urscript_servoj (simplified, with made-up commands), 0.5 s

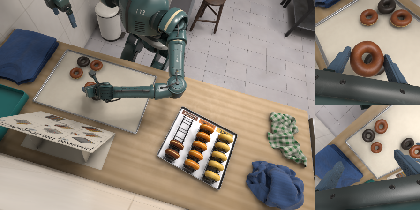R joints 140 42 -109 104 -51 97 -121, 377 -176 1107, 0 0 -100, 0 100 0, 110. L joints 81 41 -85 89 120 -59 99, 499 55 894, -5 -72 -69, -89 34 -30, 70. Torso joints 306. Base. Camera 701 555 1738, -37 -19 -91, -62 78 9
right: servoj([2.4443, 0.7290, -1.8954, 1.8200, -0.8901, 1.6999, -2.1142])
right: rq_move(0)
left: servoj([1.4176, 0.7109, -1.4846, 1.5596, 2.1012, -1.0272, 1.7366])
left: rq_move(92)
set_torso([0.306])
set_base([0.000, 0.000, 0.0000])

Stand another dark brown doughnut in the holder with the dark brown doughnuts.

right: servoj([2.4442, 0.7293, -1.8960, 1.8222, -0.8914, 1.6987, -2.1130])
left: servoj([1.3930, 1.2692, -1.4618, 1.9974, 1.8878, -0.8211, 1.3945])
left: rq_move(94)
set_base([0.000, 0.000, -0.0001])
